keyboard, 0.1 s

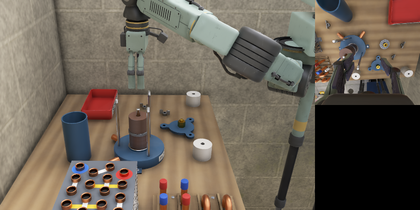R -56 360 891, 0 100 0, 9 0 100, 73. Base. Camera 568, 0 45 89, 100 0 0

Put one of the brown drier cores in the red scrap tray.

> d1 f1 s21
